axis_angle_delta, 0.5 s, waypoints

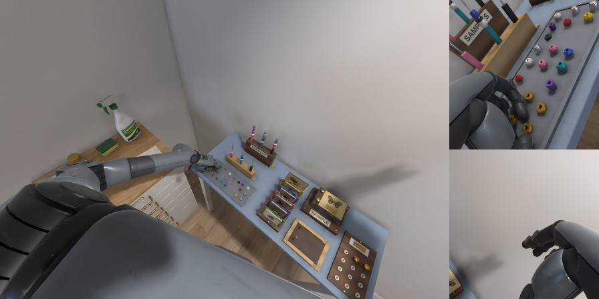R 422 -435 1374, 0 0 -100, 100 0 0, 96, tips 17 -13 122, 29 106 123, 6 107 125, -18 107 121. L 489 269 806, 1 0 -100, -62 78 0, 11, tips 17 -27 107, 26 -65 109, 6 -44 75, -13 -40 67. Base. Head 22 53. Camera 119 28 1573, 56 23 -80, 37 -93 0

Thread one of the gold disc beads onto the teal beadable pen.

right position: 0.0 0.0 0.0
left position: 0.0 0.0 0.0; gripper: 0.1; thumb: 0.0 -0.5 0.0; index: -0.1 1.0 -0.1; middle: 0.0 0.0 -0.1; ring: 0.0 0.0 0.0
